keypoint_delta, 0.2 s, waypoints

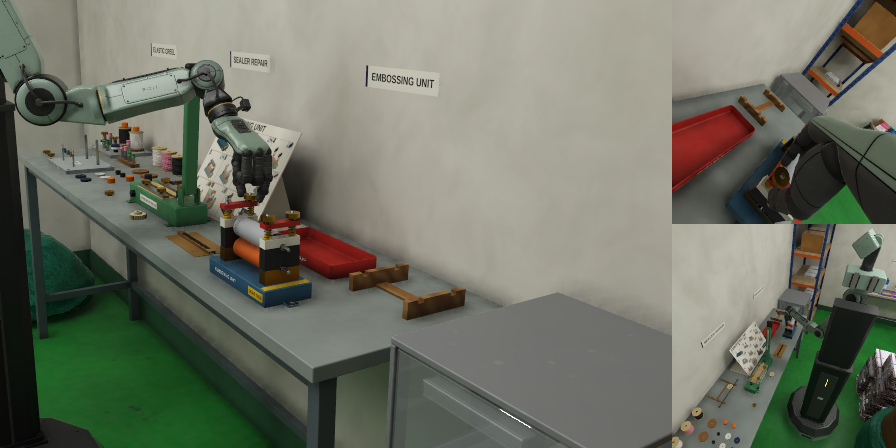R -173 353 1537, 0 100 0, 73 0 -68, 23, tips 19 27 148, 20 85 150, 8 53 90, -13 48 80. Base. Camera 534, 1 26 96, 100 -3 0

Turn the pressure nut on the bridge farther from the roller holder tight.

R500500500507500494493500506t500508500i501492500m500500500r500500500 B500500500
